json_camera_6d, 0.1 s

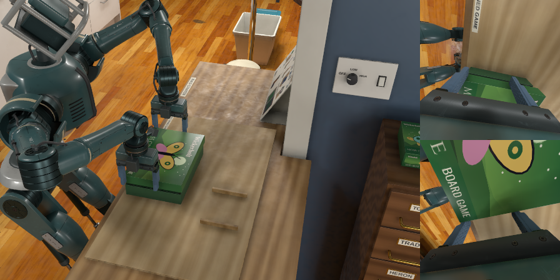R -207 126 1390, -2 81 58, 97 16 -19, 90. L -135 -34 1611, -1 80 60, 97 16 -20, 91. Base. Camera 992, 1 -81 -58
{"right": {"position": [-0.207, 0.126, 1.390], "rotation": [0.250, -0.558, 0.792, 0.968, 0.158, -0.194], "gripper": 0.090}, "left": {"position": [-0.135, -0.034, 1.611], "rotation": [0.250, -0.579, 0.776, 0.968, 0.156, -0.196], "gripper": 0.091}, "base": [0.000, 0.000, 0.000]}

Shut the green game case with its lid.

{"right": {"position": [-0.207, 0.129, 1.403], "rotation": [0.228, -0.580, 0.782, 0.974, 0.148, -0.174], "gripper": 0.090}, "left": {"position": [-0.137, -0.020, 1.608], "rotation": [0.250, -0.559, 0.791, 0.968, 0.144, -0.204], "gripper": 0.090}, "base": [0.000, 0.000, 0.000]}
